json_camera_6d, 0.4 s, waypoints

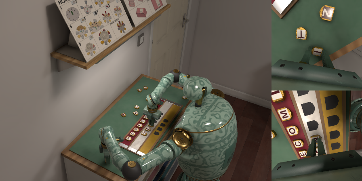R 104 221 1975, -3 79 61, 86 33 -39, 8. L -164 403 1738, -3 80 60, 17 60 -78, 34. Base. Camera 1407, 3 -79 -61
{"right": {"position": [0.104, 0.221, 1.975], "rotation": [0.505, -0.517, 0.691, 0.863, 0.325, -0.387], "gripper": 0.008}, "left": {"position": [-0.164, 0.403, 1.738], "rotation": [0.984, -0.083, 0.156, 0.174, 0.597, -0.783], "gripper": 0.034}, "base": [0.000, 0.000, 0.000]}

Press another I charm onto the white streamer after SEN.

{"right": {"position": [0.148, 0.172, 2.002], "rotation": [0.777, -0.402, 0.485, 0.630, 0.484, -0.607], "gripper": 0.052}, "left": {"position": [-0.121, 0.350, 1.759], "rotation": [0.989, 0.109, -0.103, -0.148, 0.588, -0.795], "gripper": 0.000}, "base": [0.000, 0.000, 0.000]}
